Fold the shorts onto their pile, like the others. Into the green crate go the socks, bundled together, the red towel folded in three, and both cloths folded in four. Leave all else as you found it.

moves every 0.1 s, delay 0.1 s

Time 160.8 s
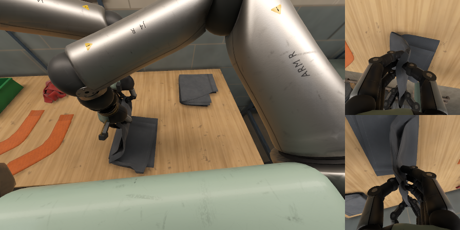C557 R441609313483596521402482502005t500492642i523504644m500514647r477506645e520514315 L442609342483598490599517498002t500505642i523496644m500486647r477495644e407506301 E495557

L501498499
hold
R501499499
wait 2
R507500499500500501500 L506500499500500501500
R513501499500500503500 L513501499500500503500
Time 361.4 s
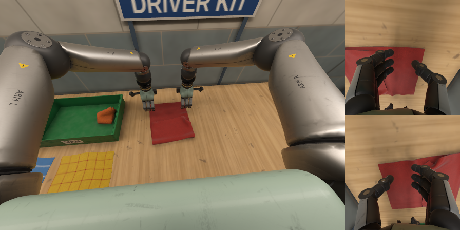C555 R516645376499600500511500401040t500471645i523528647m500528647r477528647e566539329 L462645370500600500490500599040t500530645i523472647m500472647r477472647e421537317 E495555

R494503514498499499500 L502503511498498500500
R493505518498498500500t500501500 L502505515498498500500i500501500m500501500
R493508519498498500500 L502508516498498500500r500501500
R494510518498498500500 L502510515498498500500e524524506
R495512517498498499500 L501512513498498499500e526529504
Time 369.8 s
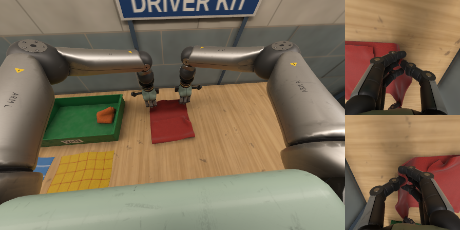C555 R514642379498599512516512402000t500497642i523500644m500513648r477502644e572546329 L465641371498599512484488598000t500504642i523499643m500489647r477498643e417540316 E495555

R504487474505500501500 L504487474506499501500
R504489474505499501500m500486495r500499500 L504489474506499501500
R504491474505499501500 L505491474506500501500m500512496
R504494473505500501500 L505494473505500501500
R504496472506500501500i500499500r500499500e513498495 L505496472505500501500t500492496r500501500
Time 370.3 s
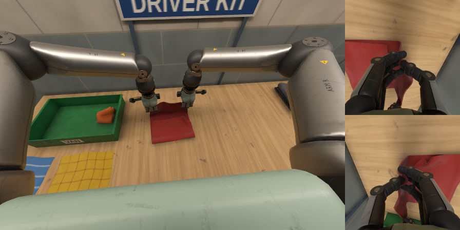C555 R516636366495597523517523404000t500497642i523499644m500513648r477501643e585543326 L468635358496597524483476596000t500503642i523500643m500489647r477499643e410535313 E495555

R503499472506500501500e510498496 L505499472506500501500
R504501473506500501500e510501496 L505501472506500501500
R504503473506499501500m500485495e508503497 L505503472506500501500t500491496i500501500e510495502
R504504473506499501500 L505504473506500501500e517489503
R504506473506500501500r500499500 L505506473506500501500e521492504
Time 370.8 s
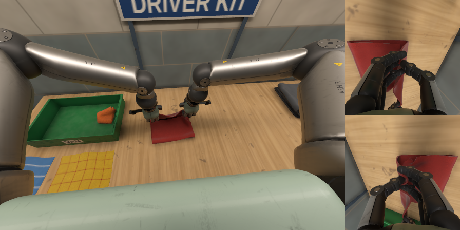C555 R518636352493594534517535408000t500497642i523499644m500513648r477500644e591543323 L471635343494594534483465592000t500503642i523500643m500489647r477499643e411533313 E495555

R504508473506500501500t500510495i500499499e498503500 L505508473506499501500m500513496r500501500e525496506
R503511475507500501500e493499503 L504511474507499502500i500501500e533495507
R503514477507500501500e490502505 L503514477507500502500t500491495e537500507
R503518480507499501500 L503518480507500501500m500513495r500501500e540506506
R502521483507499501500 L503521482507500501500t500490495e546509505
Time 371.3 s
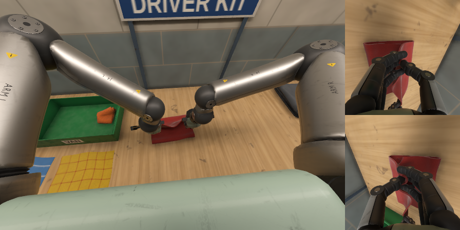C555 R520641339491589545516546413000t500497642i523498643m500513648r477499644e589544324 L473641330491589545484454587000t500503642i523501643m500489648r477500643e427530317 E495555

R501523486507500501500 L502522486507500501500e546516503
R501524489507500501500e493531502 L501524489508499501500i500501500
R500520492506500501500e498529499 L501520493506500501500
R500513496504500500500 L501513496504500501500m500514495r500501500
R499506497503500500500 L500506498
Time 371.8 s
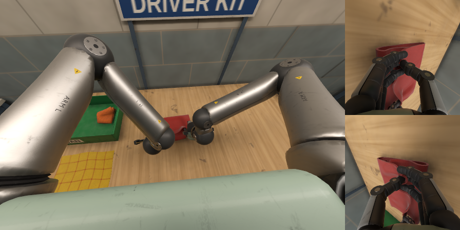C555 R521653332489582556515557419000t500497642i523498643m500513648r477499644e585557326 L474653323489582556484443580000t500503642i523502643m500489648r477501643e449539319 E495555

R499502498 L499502498t500490495
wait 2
Li500501500
hold
R498499499
R497499500 L499499500
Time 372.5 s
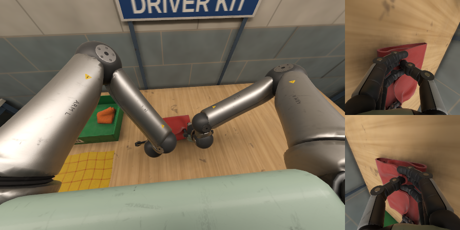C555 R521655332489581558515559421000t500497642i523498643m500513648r477499644e584560326 L474655323488581558484441579000t500502643i523503643m500489648r477502643e452542319 E495555

R497499500 L499500501r500501500
hold
hold
hold
R500498495 L499499495
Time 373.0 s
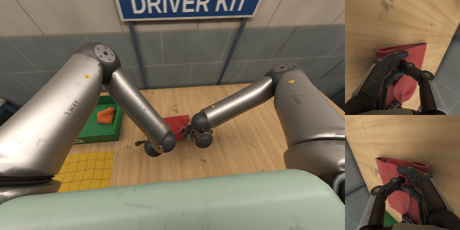C555 R520656333489581558515559421000t500497642i523498643m500513648r477499644e584560326 L474655324489581558484441579000t500502643i523503643m500489648r477502643e451542319 E495555

R501498492 L499498492t500489495
R502498491 L500498490
R502498491 L500499491
R501498494t500504498i500504502m500489496r500504501 Lt500496497i500496501m500510496r500496501
Rt500493501i500512503m500497497r500511502 Lt500507500i500487502m500502497r500488502
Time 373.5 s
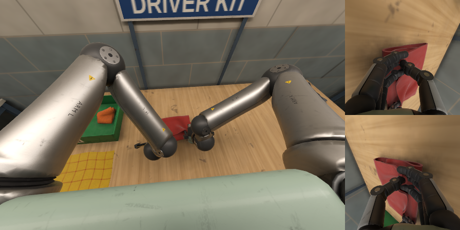C555 R521655329489581558515559421000t500497642i523498643m500513648r477499644e582561327 L474655320489581558485441579000t500502643i523503643m500488648r477502643e454543318 E495555

Rt500486502i500517503m500502498r500515503 L499499499t500515502i500482503m500496498r500483503
Rt500485502i500514502m500503498r500513502 L499499498t500515502m500495498r500486502
Rt500487502 Lt500513501
R499499498t500495501 Lt500506500m500498500
Lt500502500
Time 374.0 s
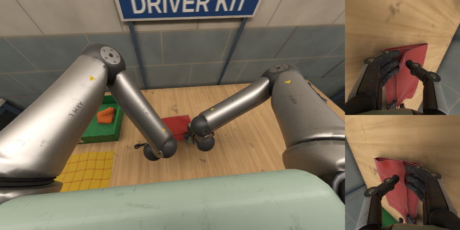C555 R522655329489581558515559421016t500482645i523515646m500516646r477515646e582561327 L474655320488581558484441579016t500517645i523485647m500484646r477485646e454543318 E495555

hold
hold
R501498495497500500500i500501500m500501500r500501500 L498499496498500500500i500499500m500499500r500499500
R502497492494500499500t500498500i500502500m500502500r500502500 L497498492495500499500t500502500i500497500m500498500r500497500
R504495490492500498500i500503500m500503500r500503500 L496496489491500498500i500497500m500497500
R506492487489500498500i500502500m500502500r500502500 L494493487489500498500
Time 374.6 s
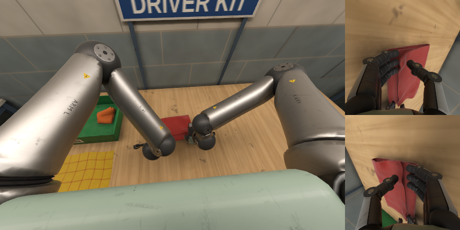C555 R522655327489584553516554417019t500481645i523517646m500517646r477517647e584560326 L474654318489584553484446582019t500519645i523483647m500483646r477483646e451542319 E495555

R506488488488500498500t500496500i500504500m500504500r500504500 L494489487488500497500t500504500i500496500m500496500r500496500
R506486490488500498500t500498500i500502500m500501500r500501500 L494487489488500497500t500502500i500498500m500498500r500497500
R506485495489500497500t500495500i500504500m500504500r500504500 L494485493489500498500t500505500i500495500m500496500r500495500
R506484499489500497500t500498500i500502500m500501500r500501500 L493484497489500498500t500502500i500498500m500498500r500498500
R506484501490500498500t500496500i500504500m500505500r500505500 L493484499490500498500t500505500i500495500m500495500r500496500
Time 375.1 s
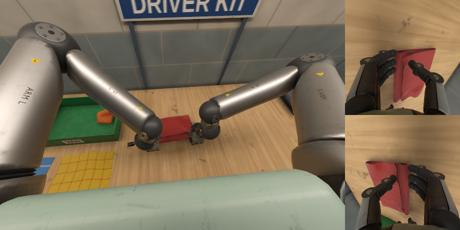C555 R527648323494594534518534408027t500477645i523521647m500521646r477521647e592551324 L471648313493594534482465592027t500523645i523478647m500478646r477478646e431533318 E495555

R506482502490500498500t500499500i500501500m500502500r500502500e513477492 L493483500490499498500t500502500i500498500m500498500r500498500
R507481503490500498500t500496500i500504500m500504500r500504500e511475492 L494482500490499498500t500505500i500495500m500496500r500495500
R507481504491500498500t500498500i500501500m500501500r500501500 L493481500490500498500t500502500i500498500m500499500r500498500
R504485503493500499500t500495500i500505500m500504500r500504500 L495485500493500499500t500505500i500496500m500496500r500495500
R503490502495500499500t500494500i500506500m500506500r500506500 L497491500496500499500t500505500i500496500m500495500r500496500
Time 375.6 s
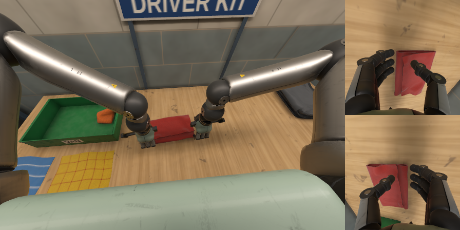C555 R530638324497599517519517403034t500473645i523525647m500525647r477525647e599540319 L467638313497599517481483597036t500528645i523473647m500474647r477474646e412525312 E495555

Rm500505500r500505500 L499496500m500496500
hold
R500499499 Lt500501500
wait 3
R500500499
hold
R500500499
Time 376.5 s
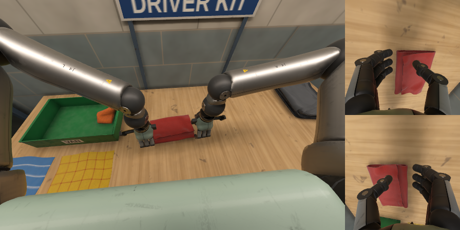C555 R531637325497599514519514403045t500468645i523531647m500530647r477530647e600538318 L467637313497599514481485597045t500532645i523470647m500470647r477470646e409523310 E495555

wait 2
R497501500t500499500i500501500m500501500r500501500 L502500500499500500500t500501500i500499500m500499500r500499500
R493503500499500500500m500502500r500502500 L506502502t500502500i500498500m500498500r500498500
R489506501t500497500i500503500m500503500r500503500 L510506504499500500500t500503500i500497500m500497500r500497500
R486508502498500500500t500499500i500501500m500501500r500501500 L513509505498500500500t500502500i500498500m500498500r500498500e514506507
R484511503497500499500t500496500i500504500m500504500r500504500 L515511506497500499500t500504500i500496500m500496500r500496500
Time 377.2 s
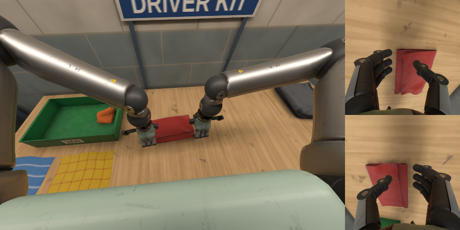C555 R528639325497599513519513403048t500467645i523532647m500532647r477532647e597539320 L470638314497599513481487597047t500533645i523468647m500468647r477468646e411525311 E495555

R483513502497500499500t500498500i500501500m500501500r500501500 L515513506497500499500t500502500i500498500m500498500r500498500
R483515502498500500500t500495500i500504500m500504500r500504500 L514515505497500499500t500505500i500496500m500496500r500496500
R485517502498500500500t500498500i500501500m500501500r500501500 L514517504497500499500t500502500i500499500m500499500r500498500
R488519501497500499500t500496500i500504500m500504500r500504500 L512519504498500500500t500503500i500497500m500497500r500497500
R490521500 L509520503498500500500
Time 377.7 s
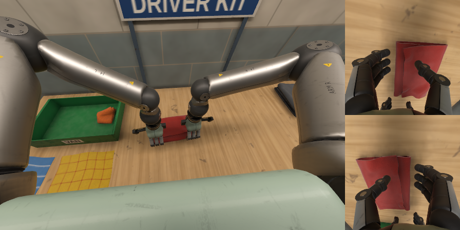C555 R520647327498600507519507402055t500463645i523535647m500535647r477535647e587545325 L478646318499600507481493598055t500537645i523464647m500464647r477464646e419531315 E495555

R492521500499500500500 L507521502
R493520500e490512504 L505521501
R496515500 L503515500
R498509500 L501509499
R500504499 L500504499
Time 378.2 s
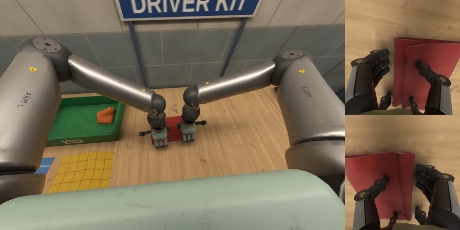C555 R516658327499600504519505402060t500461645i523538647m500538647r477538647e581552327 L482657319498600505481495598058t500539645i523463647m500463646r477463646e424540318 E495555

hold
Rt500499500
hold
hold
R500501498 L500501499t500501501
R500502498t500498500
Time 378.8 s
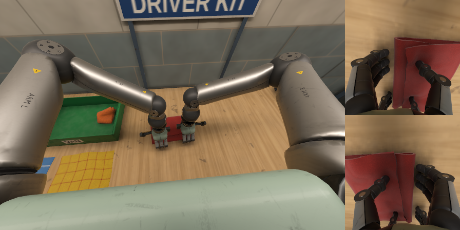C555 R516659328499600505519505402060t500461645i523538647m500538647r477538647e581552328 L482659319499600505480495598059t500539645i523463647m500463646r477463646e424541318 E495555

L500501500
L500501500
Lt500501500
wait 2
R499502499 L500502499
R499503499 L499503499
hold
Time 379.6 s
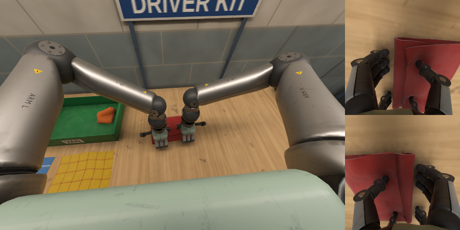C555 R516659328499600506519506402060t500460645i523538647m500538647r477538647e581553328 L482659319498600506480494598059t500539645i523463647m500463646r477463646e424542318 E495555

R500502499t500499501
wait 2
R500502500499500500500t500501500i500499500m500499500r500499500 L500502500500500500500t500499500i500501500m500501500
R499502501500500500500t500504500i500498500m500498500r500498500 L499502501501500500500t500496500i500502500m500502500r500502500
R499503502t500501500i500499500m500499500 L499502502t500499500m500501500r500501500
R499502502t500503501i500496500m500496500r500496500 L499502502t500496500i500505500m500504500r500505500e501499500
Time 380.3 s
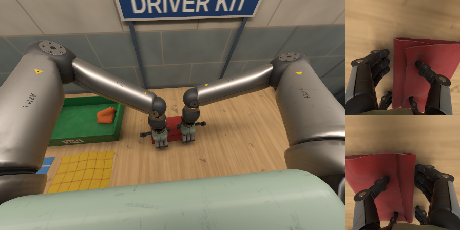C555 R516660328499600507519507402057t500462644i523537647m500537647r477537647e581553328 L482659320498600507480492598056t500538645i523463647m500463647r477463646e424542319 E495555

R499502502t500504501i500495500m500495500r500495500 L499502502t500496500i500505500m500505500
R499502502500500500500t500504501i500495500m500495500r500495500 L499502503500501500500t500496500i500505500m500505500r500505500
R499502501t500504500i500495500m500495500r500495500 Lt500496501i500505500m500505500r500505500
R500502501t500505500m500497500 L499502502500500500500t500496500i500503500m500502500r500502500
R499502501t500510498i500494499m500495499r500494499 L499502502t500490499i500506499m500505499r500505500
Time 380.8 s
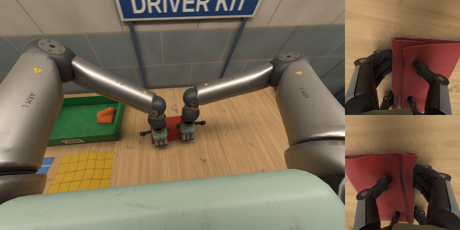C555 R515659330498600508519508402046t500468644i523531647m500531647r477531647e581553328 L481659321498600508481492598046t500532644i523469647m500469647r477469646e425541318 E495555

R499502501500500500500t500515496i500492498m500492498r500492498 L499502502500500500500t500486497i500508498m500508499r500508499
R500502501t500514497 Lt500487497i500508498m500508499
R500502500t500511498i500494499m500494499r500494499 L500501500500500500500t500488497i500507499m500507499r500507499
R500501500t500508499i500495500m500495500r500495500 L500501500t500490498i500506499m500506499r500506499
R500501500500499500500t500507499i500495500m500495500r500495500 L500501500500500500500t500492499i500505500m500505499r500505499
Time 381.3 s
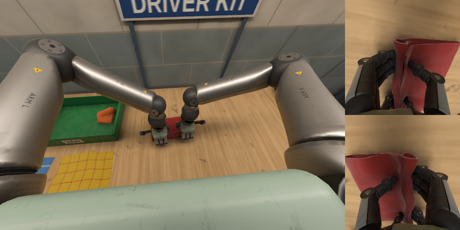C555 R515660331498600508519509402024t500481642i523522645m500523645r477522645e581553328 L481659323498600509481491598024t500520642i523479645m500478645r477478645e425541318 E495555

R500501500t500506499i500495500m500495500r500495500 L499501500t500493499i500504500m500505499r500505499
R500501500501500500500t500506499i500495499m500495499r500495499 L499501501501500500500t500494499i500504500m500505500r500505500
R500501501t500506499i500495499m500495499 L499501501t500494499i500504500m500505500
R500501501501500500500t500506499m500495499r500496499 L499501502501500500500t500494499i500504500m500505500r500504500
R500501501i500496500m500495500r500496500 Lt500493498i500504499m500506499r500505499
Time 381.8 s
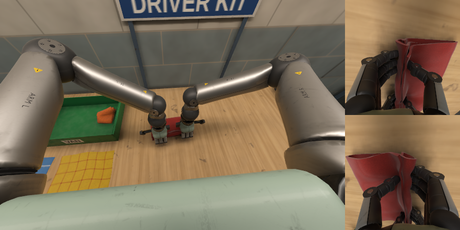C555 R515660332498599510519510402015t500486641i523517645m500518645r477517645e581553328 L481659324498599510481489598015t500515642i523484645m500481645r477483645e425541318 E495555

R500501502501500500500t500505499 L499501502501500500500i500504499m500506499
R500501502502500500500t500505499i500496499m500495499r500496499 L499502503502500500500t500493498m500506499r500504499
R500502502502500500500t500506499i500496499m500494499r500495499 L499502503i500504500m500506499
Ri500496499 L499501501501500501500r500504500
Ri500496499r500495499 Lt500494498r500504499
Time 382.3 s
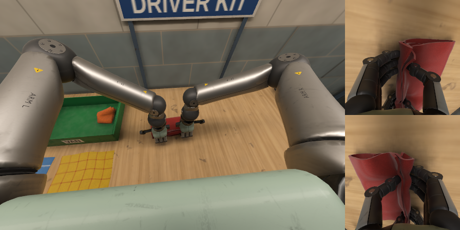C555 R514660333497599513519513403011t500488642i523515645m500517646r477516645e581553328 L481659325498599513481487597012t500512642i523486645m500483646r477485645e425541319 E495555

R501501500t500506498i500496499m500493498r500495499 Lt500493498i500504499m500506499
Ri500496499r500495499
Rr500495499 Li500504499m500507499
Rt500507498 Lm500507498r500504499
Ri500496499 Lt500492497i500505499
Rm500493498r500495498
hold
Ri500496499 Lr500504499
R501501500 L499501501m500507498
R501496501r500495499 L499496501
R501490503 L499489503
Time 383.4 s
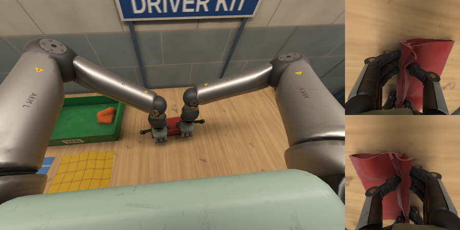C555 R514659333497599513519513403010t500489642i523513645m500517646r477514645e581553328 L481659325497599513481487597010t500512642i523487646m500484646r477487645e426540319 E495555

R500480505t500507497i500496499m500493498r500495499 L499480505
R499472505t500508497i500496499m500493498 L499472505
R498469506500501500500e499478499 L499469506
R498470506m500492498r500496499 L498470508499501499500
R497470508499501499500i500496499 L497472510498502499500e491479493
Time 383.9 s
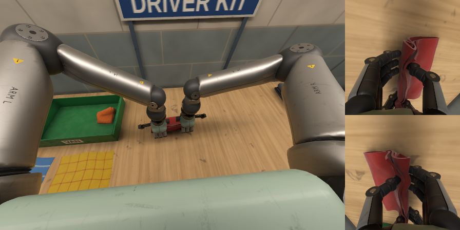C555 R514648336497599513519513403010t500489643i523512645m500516646r477512645e582545327 L480648328497599513481487597010t500513643i523488646m500485646r477488645e423532316 E495555

R496471509498502499500 L496472512
R495472509498502499500t500509497r500496499e494474498 L495472512498501500500
R494472510498502500500e492471497 L494472512498502500500
R493471510498502500500t500509496i500496499m500492498e490475497 L493472513498502500500
R493472508498502499500t500509496r500495499e489474496 L492473512498502500500
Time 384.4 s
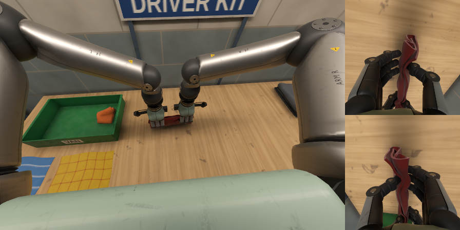C555 R512633341498600510516510402009t500489643i523511645m500516646r477512646e580532326 L478632334498600510484490598010t500512643i523488646m500485646r477488645e418522312 E495555

R493472509m500491497e489476496 L492473512
R492473508499501500500t500510496r500495498e491482496 L492473511499501500500
R491472508500502500500i500495499m500491497e490482496 L491472511500501500500
R490473507e487477494 L489472510501501500500
R489472507501501500500e486477493 L488472509501501500500
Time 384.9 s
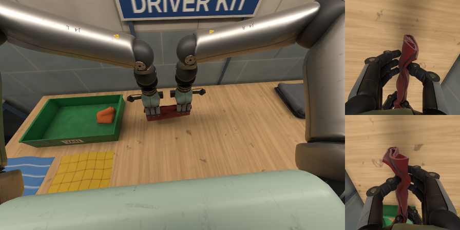C555 R508618346499600507513507401009t500489643i523511646m500516647r477510645e575520323 L474618341499600508487492599010t500512643i523488646m500484646r477488645e414514307 E495555

R488474507501501500500m500490497e487484495 L487474508500501500500
R487474507501502500500e487488497 L486474509500501500500
R487475507e485484495 L487475509501501500500
R490481505e487484493 L490482506
R494488502r500495499e490488494 L493488503
